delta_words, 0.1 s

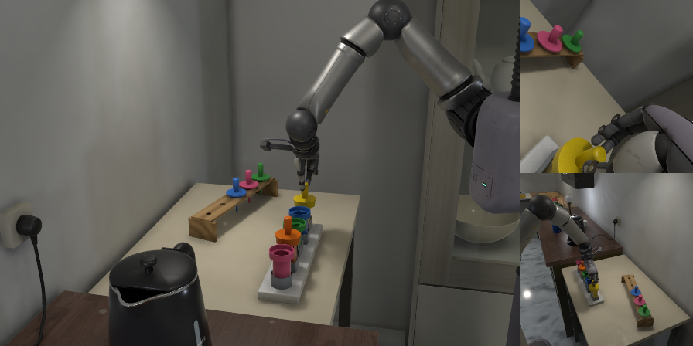R 99 513 1319, -1 100 1, 28 -1 96, 16, tips 13 23 105, 20 51 106, 5 53 105, -8 36 47. Base. Camera 658, -1 34 94, 100 2 0

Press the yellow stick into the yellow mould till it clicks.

R left 9 up 35 away 22 ccw 1 open 12t500495500i500508500m500506500r500499504 B500500500
